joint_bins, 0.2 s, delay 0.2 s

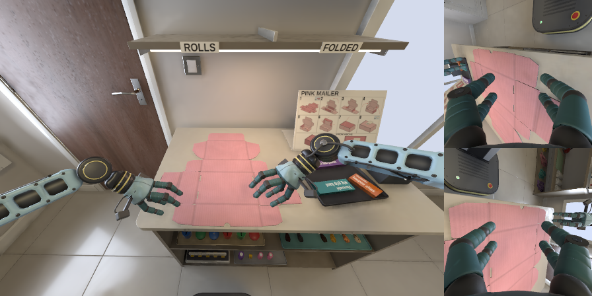R joints 112 63 -124 112 -39 59 107, 393 -134 104, -21 68 -70, -5 71 70, 72, tips 19 -43 131, 19 45 131, -19 45 131, -19 -45 131. L joints 52 80 -63 122 115 -59 -60, 383 174 71, 0 -67 -74, 0 74 -67, 71, tips 19 43 131, 19 -45 131, -19 -45 131, -19 44 131. Torso joints 618. Base. Head 0 41. Camera 138 -1 526, 75 0 -66, 0 -100 0

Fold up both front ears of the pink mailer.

123 139 126 131 111 122 129 83 128 134 128 128 122 128 128 122 128 128 134 128 126 126 127 126 126 130 126 85 128 122 128 128 134 128 128 134 128 128 122 128 128 128 128 128 128 128
